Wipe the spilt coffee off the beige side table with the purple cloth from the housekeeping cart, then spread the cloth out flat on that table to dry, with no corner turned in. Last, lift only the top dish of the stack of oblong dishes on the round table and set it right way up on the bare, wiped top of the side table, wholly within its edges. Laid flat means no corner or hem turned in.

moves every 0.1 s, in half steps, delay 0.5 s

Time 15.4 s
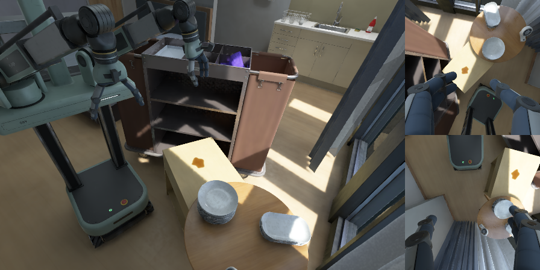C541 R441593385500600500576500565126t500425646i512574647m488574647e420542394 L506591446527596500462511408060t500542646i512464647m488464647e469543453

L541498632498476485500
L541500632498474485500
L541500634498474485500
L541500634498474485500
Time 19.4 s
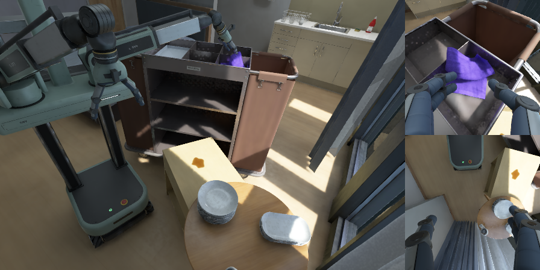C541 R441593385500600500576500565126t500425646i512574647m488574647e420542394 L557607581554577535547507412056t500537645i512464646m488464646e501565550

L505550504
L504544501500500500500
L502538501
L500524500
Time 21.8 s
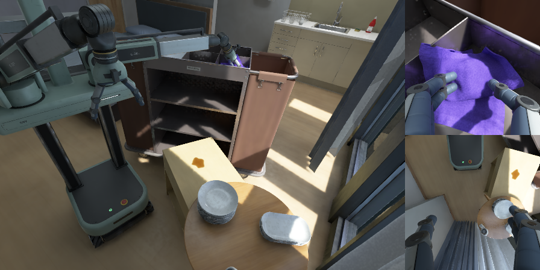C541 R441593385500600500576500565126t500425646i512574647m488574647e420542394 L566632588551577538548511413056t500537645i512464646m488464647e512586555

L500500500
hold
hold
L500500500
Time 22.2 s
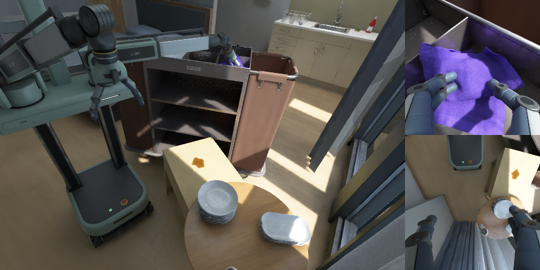C541 R441593385500600500576500565126t500425646i512574647m488574647e420542394 L566632588551577538548511413056t500537645i512464646m488464647e512586555

Lm500499499
hold
L500500500
hold
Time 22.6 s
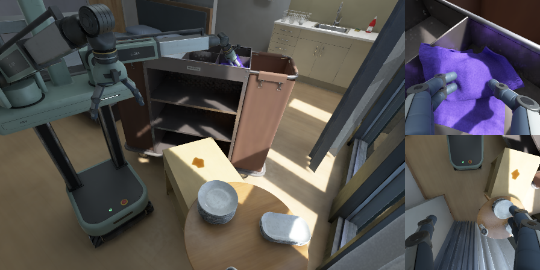C541 R441593385500600500576500565126t500425646i512574647m488574647e420542394 L566632588551577538548511413056t500537645i512464646m488464647e512586555

Lm500499501
hold
hold
L500500500
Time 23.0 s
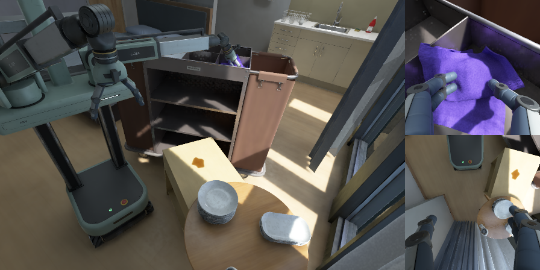C541 R441593385500600500576500565126t500425646i512574647m488574647e420542394 L566632589551577538548511413056t500537645i512464646m488464646e512586555

Lm500499501
hold
hold
L502502501
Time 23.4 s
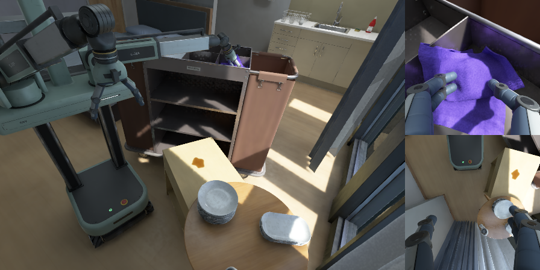C541 R441593385500600500576500565126t500425646i512574647m488574647e420542394 L566632589551577538548511413056t500537645i512464646m488464646e512586555

hold
hold
L501500498m500500501
hold
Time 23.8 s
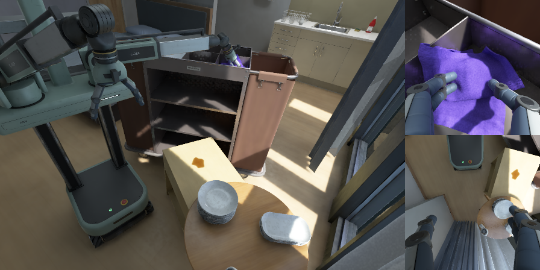C541 R441593385500600500576500565126t500425646i512574647m488574647e420542394 L566632589551577538548511413056t500537645i512464646m488464647e512586555

hold
Lt500495500i500505500m500505500
L500502500
hold
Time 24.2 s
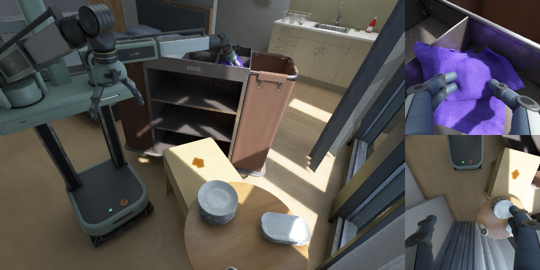C541 R441593385500600500576500565126t500425646i512574647m488574647e420542394 L567632589551577538548512413056t500537645i512464646m488464647e513586555

Lt500495500i500505500m500505500
Lt500495500i500505500m500505500
L502502499t500495500m500505500
Lt500495500i500504500m500505500
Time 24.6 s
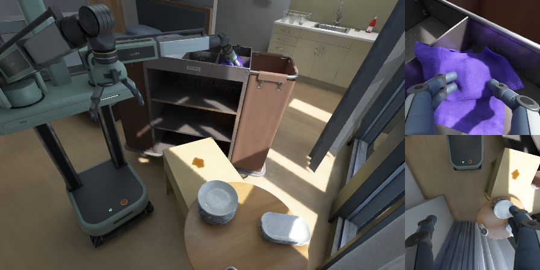C541 R441593385500600500576500565126t500425646i512574647m488574647e420542394 L567632589551577538548512413051t500534645i512467646m488465647e513586555

Lt500495500i500504500m500506500
Lt500495500i500504500
L501504498t500495500i500504500m500506500
Lt500495500i500504500
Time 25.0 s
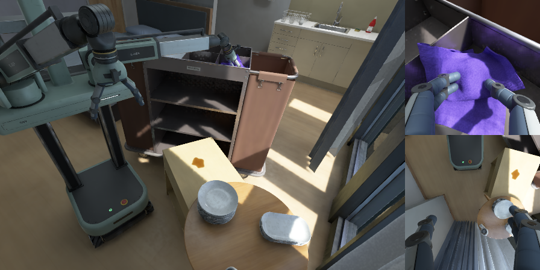C541 R441593385500600500576500565126t500425646i512574647m488574647e420542394 L566632589551577538548512413044t500530645i512471646m488466647e513586555

Lt500495500i500504500m500506500
Lt500495500i500504500
L503504497t500495500i500504500
Lt500495500i500504500m500506499
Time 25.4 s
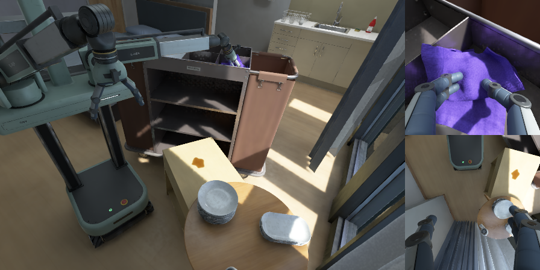C541 R441593385500600500576500565126t500425646i512574647m488574647e420542394 L567632589551577538548512413034t500524645i512476646m488469647e513586555

Lt500495500i500504500
Lt500495500i500499500m500506500
Lt500495500
Lt500495500
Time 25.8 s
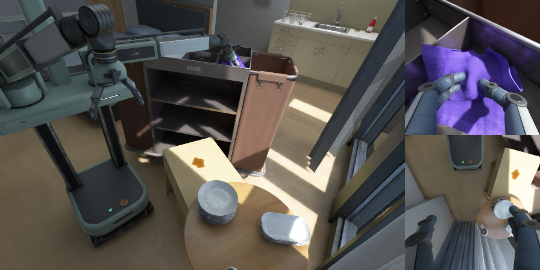C541 R441593385500600500576500565126t500425646i512574647m488574647e420542394 L567632589551577539548512413027t500519645i512479646m488470647e513586555

Lt500495500m500500499
Lt500494499m500500499
Lt500494499
L501504498t500494499m500500501
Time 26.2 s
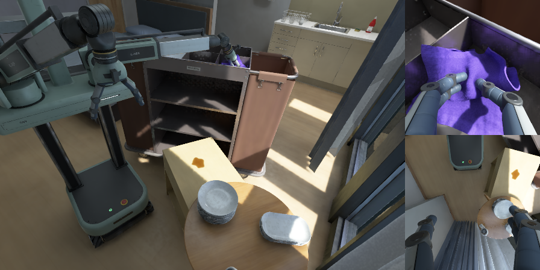C541 R441593385500600500576500565126t500425646i512574647m488574647e420542394 L567632589551577539548512413019t500513646i512481646m488472647e513586555

Lt500495500m500499501
L500504500t500495500
Lt500492496i500507498m500507499
Lt500481488i500517494m500517495
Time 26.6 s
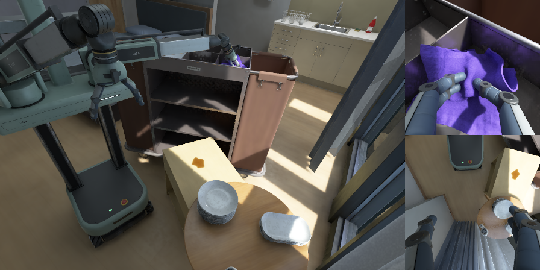C541 R441593385500600500576500565126t500425646i512574647m488574647e420542394 L567632589551577538548512413015t500508646i512480646m488471646e513587555

Lt500472480i500525490m500526492
L502506499i500524490m500525492
hold
L501504496
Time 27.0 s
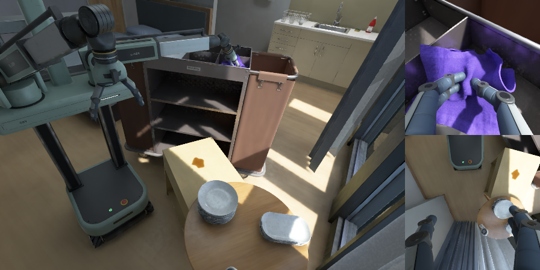C541 R441593385500600500576500565126t500425646i512574647m488574647e420542394 L567632589551577538548512413012t500504646i512480646m488470646e513587555

hold
hold
hold
hold
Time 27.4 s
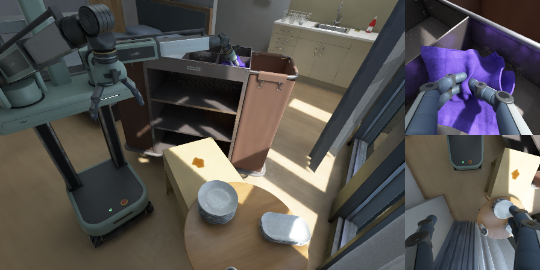C541 R441593385500600500576500565126t500425646i512574647m488574647e420542394 L567633589551577538548512413004t500500643i512482645m488476645e513587556

L503504497
hold
hold
hold
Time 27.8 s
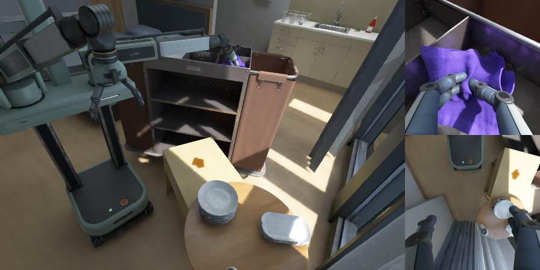C541 R441593385500600500576500565126t500425646i512574647m488574647e420542394 L567633589551577539548512413004t500500643i512482645m488476645e513587555

hold
hold
hold
hold
